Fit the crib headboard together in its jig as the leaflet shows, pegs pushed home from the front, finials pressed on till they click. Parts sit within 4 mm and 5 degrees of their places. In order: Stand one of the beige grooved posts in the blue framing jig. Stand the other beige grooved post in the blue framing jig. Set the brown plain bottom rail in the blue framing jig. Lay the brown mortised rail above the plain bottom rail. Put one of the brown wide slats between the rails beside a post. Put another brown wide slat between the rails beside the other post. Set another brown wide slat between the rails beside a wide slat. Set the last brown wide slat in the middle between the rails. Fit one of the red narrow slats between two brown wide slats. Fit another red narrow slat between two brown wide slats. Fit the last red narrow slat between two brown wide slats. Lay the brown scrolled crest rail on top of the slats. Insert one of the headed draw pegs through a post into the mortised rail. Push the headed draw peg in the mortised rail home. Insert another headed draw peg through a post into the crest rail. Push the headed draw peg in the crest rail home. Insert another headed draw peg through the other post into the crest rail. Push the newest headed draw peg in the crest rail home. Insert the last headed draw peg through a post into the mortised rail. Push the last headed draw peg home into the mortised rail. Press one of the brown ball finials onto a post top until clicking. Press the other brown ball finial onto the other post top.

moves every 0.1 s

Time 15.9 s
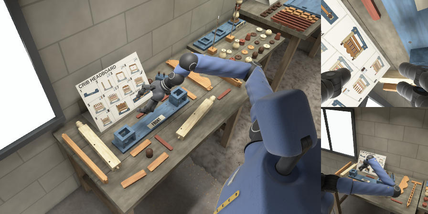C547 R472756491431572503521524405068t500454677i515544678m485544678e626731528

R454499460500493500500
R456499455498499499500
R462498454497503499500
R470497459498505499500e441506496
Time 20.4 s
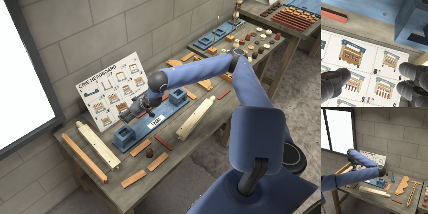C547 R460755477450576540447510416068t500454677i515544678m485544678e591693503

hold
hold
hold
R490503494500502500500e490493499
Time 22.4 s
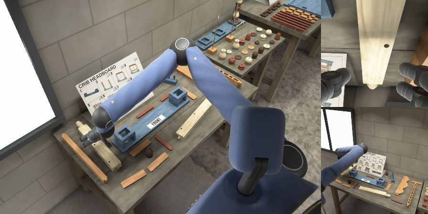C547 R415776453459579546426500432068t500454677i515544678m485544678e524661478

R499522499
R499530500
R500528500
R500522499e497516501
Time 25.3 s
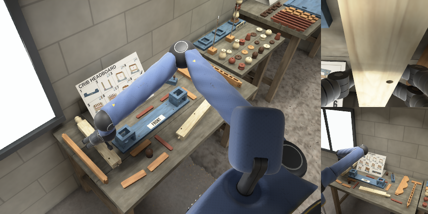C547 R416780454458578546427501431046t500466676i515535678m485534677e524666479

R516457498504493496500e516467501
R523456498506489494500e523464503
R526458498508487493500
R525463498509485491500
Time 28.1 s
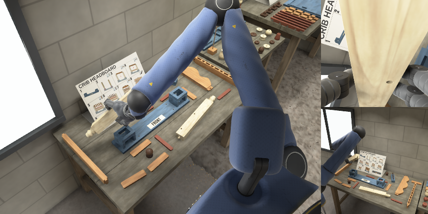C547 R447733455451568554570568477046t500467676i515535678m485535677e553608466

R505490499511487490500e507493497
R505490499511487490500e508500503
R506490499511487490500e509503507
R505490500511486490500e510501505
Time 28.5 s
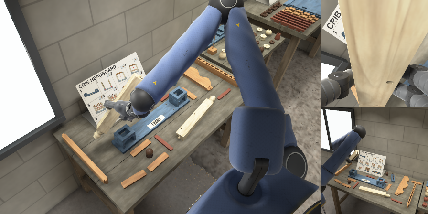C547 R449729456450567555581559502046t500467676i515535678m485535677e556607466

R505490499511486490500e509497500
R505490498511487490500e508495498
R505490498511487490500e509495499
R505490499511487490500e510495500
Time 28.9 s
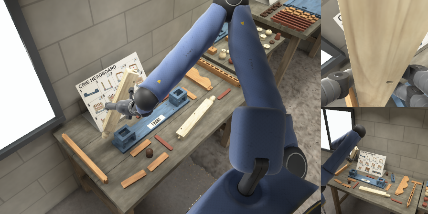C547 R451726456449565556585544527046t500467676i515535678m485535677e559604465

R505490500511487490500e511496501
R505490500511487491500e512496501
R505490499511486490500e513497501
R505490498511486490500e513497501
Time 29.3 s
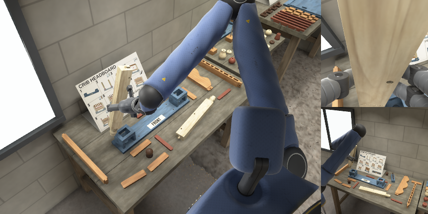C547 R453722456446563556583526550046t500467676i515535678m485535677e564601464

R505490499511487490500e514497502
R505491500511487491500e514498503
R505491499510488491500e515499503
R504494499509489492500e511501504
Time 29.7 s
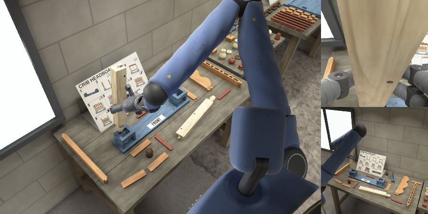C547 R455719457444562555574507567046t500467676i515535678m485535677e569599464

R503501498507492494500e505505505
R502510499504495497500
R501518499
R500515499e491509506
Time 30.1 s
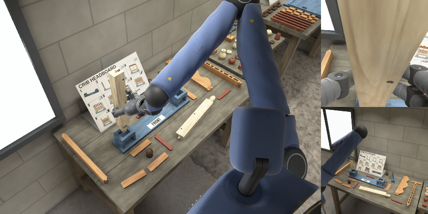C547 R456725457443562555570501572046t500467676i515535678m485535677e568602466

hold
hold
hold
hold
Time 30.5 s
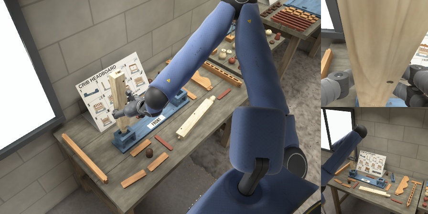C547 R456726457443561555570501572046t500467676i515535678m485535677e566602466

R498508498501500499500
R497517497502500499500
R498523496502500499500
R500522497
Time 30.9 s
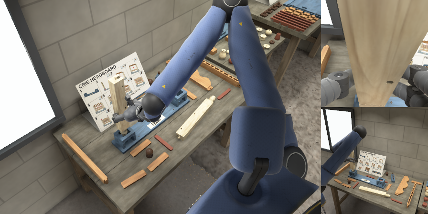C547 R455733456444561556570498572046t500467676i515535678m485535677e560605466

R501520498
R500516499e489512504
R500513498
R499512497
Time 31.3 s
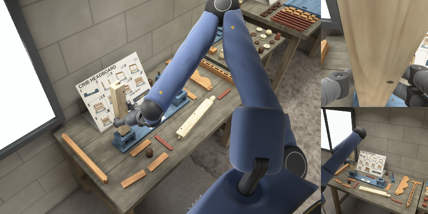C547 R455741456444561556570498572046t500467676i515535678m485535677e554610467

R500513498
R500513499
R500512499
R500511498
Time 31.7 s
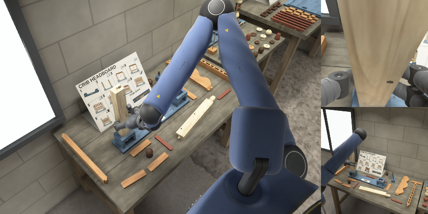C547 R455747456444561556570498572046t500467676i515535678m485535677e550614469

R500510498
R500509498
R500505498
hold
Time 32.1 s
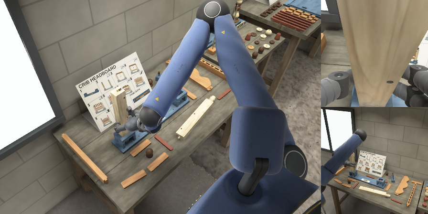C547 R455749456444561556570498571046t500467676i515535678m485535677e547617470

hold
Rt500519495i500482496m500483496
Rt500507499i500494499m500494499
R501501498t500499500i500501500m500501500
R502499496t500498500i500502500m500502500
R507493491t500497500i500503500m500503500e501492495
R512486485500501500500t500497500i500504500m500504500
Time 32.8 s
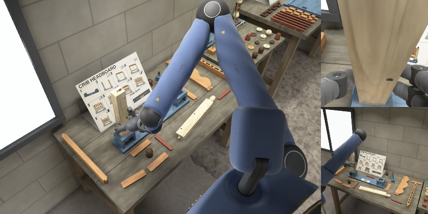C547 R457749455444561556570498572051t500463676i515537678m485537678e547616468

R518482481499503499500t500491500i500507500m500508500
R520486481497506499500m500506500
R519495485495512499500
R517506490493517498500e477489476
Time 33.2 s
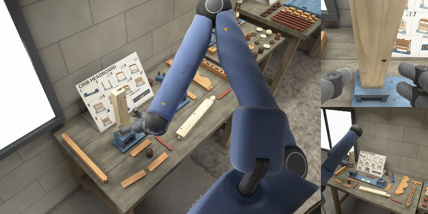C547 R465744448449564558576501565066t500455676i515543678m485544678e544607460

R517513492490522497500e475491476
R519515493489525497500e476484469
R520515493489526498500e481486474
R518513493489524498500e491497489
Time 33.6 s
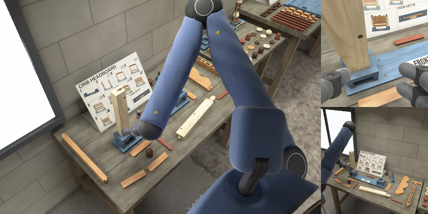C547 R473750446471573561593506537067t500455676i515544678m485544678e534601447

R514511495491519498500
R509507497494513498500
R505504497497507498500
hold
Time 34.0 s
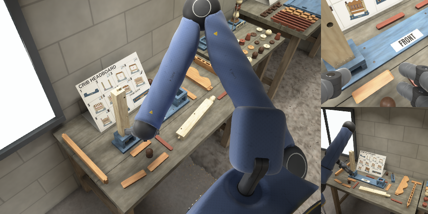C547 R478754445485580559598506516067t500455676i515544678m485544678e533602447

hold
hold
hold
R499495499e503498503
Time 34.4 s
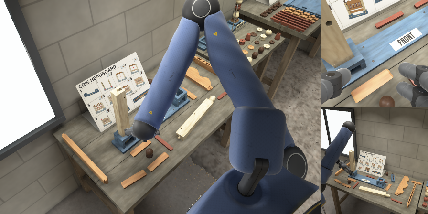C547 R478754445486580559599505516067t500455676i515544678m485544678e532602447

R499488499e503491503
R500480499e503483503
R500475499e504478503
R500475499e504478503
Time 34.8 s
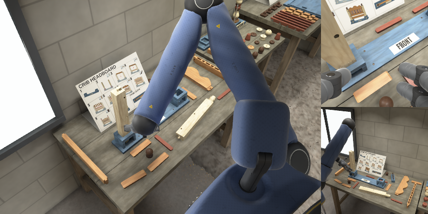C547 R478746445486580559599506516067t500455676i515544678m485544678e534595447

R500476499e504479503
R500479498e501481503
R499479498e500482503
R499479498500500500500e500482503
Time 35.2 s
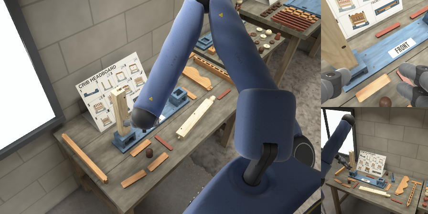C547 R478737445486580559599506516067t500455676i515544678m485544678e534587447

R500478499e502480503
R500479499e501481503
R500479499e501481503
R500479498e500481502
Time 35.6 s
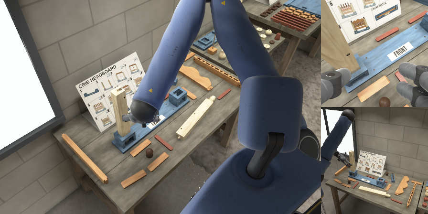C547 R478729445486580558599506516067t500455676i515544678m485544678e534578448

R500480498e499482503
R500486498e496486504
R499493499
hold
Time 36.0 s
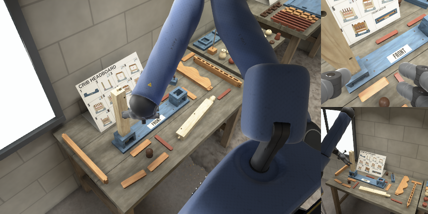C547 R478724445486580558599506516067t500455676i515544678m485544678e533572448

hold
hold
hold
R500498498
B500497501
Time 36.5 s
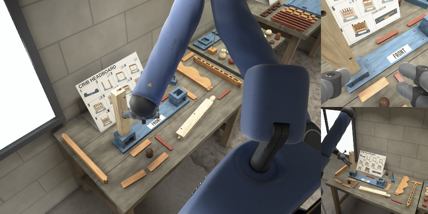C547 R478724445486580558599506516067t500455676i515544678m485544678e533572448

B500492504
B501485508
B501479512
B502473515
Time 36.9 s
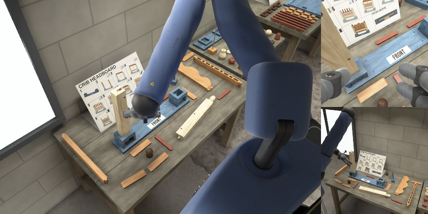C547 R479724446485580558598505518067t500455676i515544678m485544678e535572450

B502467518
B502461520
B502457523
B503452526
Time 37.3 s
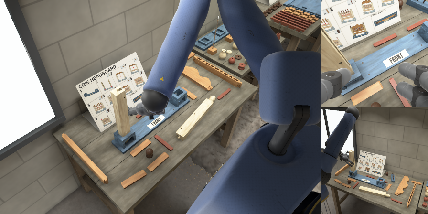C547 R484724451481580557597506524067t500455676i515544678m485544678e539572458

B504448529
B504444530
B504441532
B504438534
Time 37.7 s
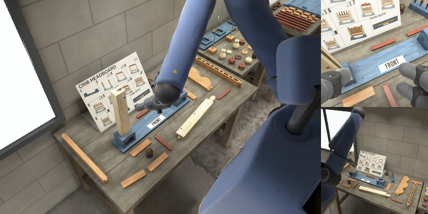C547 R491724459476580555595506532067t500455676i515544678m485544678e544572470

B505436535
B505434535
B505433536
B505433536
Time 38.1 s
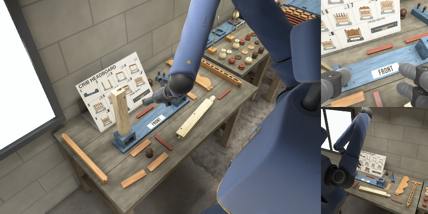C547 R497724468471580553591506542067t500455676i515544678m485544678e549572485

B505433536
B505434535
B505436535
B505438534
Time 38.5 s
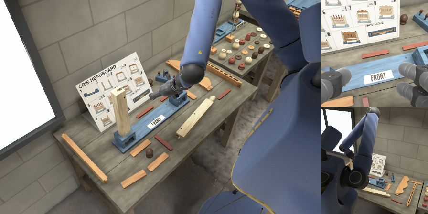C547 R503724478466580549586506551067t500455676i515544678m485544678e553572501

B504441532
B503444530
B503447528
B503450528
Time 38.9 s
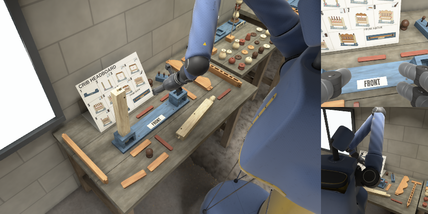C547 R504725487462580546581505558067t500455676i515544678m485544678e555571514

B503455525
B502462520
B502468516
B502474514
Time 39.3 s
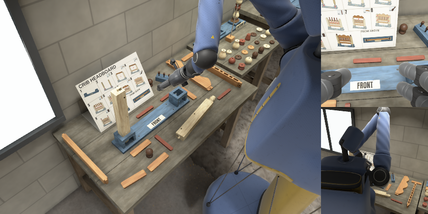C547 R509723494458580544577506563067t500455676i515544678m485544678e556570524

B502480511
B500485506
B500490503
hold
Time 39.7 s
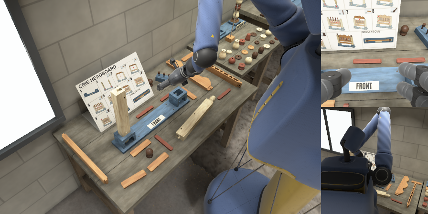C547 R509723495457580543576505565067t500455676i515544678m485544678e556571530

hold
hold
hold
hold
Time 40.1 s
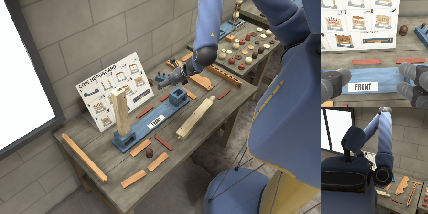C547 R509724496458580543576505565067t500455676i515544678m485544678e556572532

hold
R508510501500506500500
R513522500500512499500
R519536499500518498500
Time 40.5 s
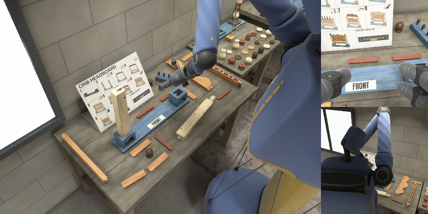C547 R512728496462580546581505559067t500455676i515544678m485544678e552575528

R523543499500523497500e459535457
R528549500500527496500e458542460
R530549501500529496500
R531548501500529497500
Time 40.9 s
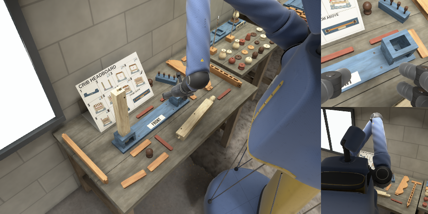C547 R523747496484581556597501526067t500455676i515544678m485544678e538590517

R531544502501529497500
R531540502503528497500
R532536503506527497500e476546479
R533531503509527497500
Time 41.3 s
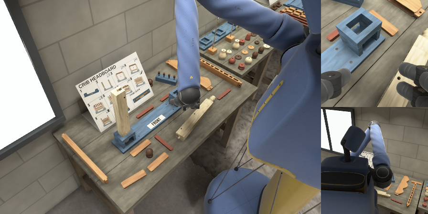C547 R536764498512579561599497485067t500455676i515544678m485544678e528610515

R533527503510527498500e482536474
R533523504509526498500e486527473
R530520505508523498500e489524482
R523515504506518498500
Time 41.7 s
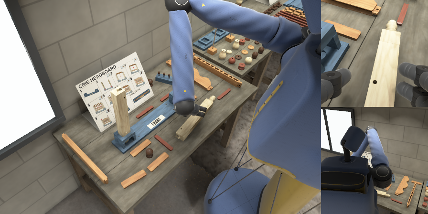C547 R550773499536570562587499450067t500455676i515544678m485544678e522622510

R517511503504513499500
R508505503
hold
R502501500500500499500
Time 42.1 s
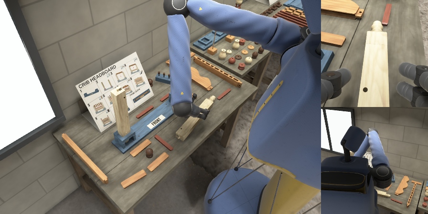C547 R554776500544567560580501440067t500455676i515544678m485544678e522627513

hold
R501501501500500500500
R500502501
R501512501
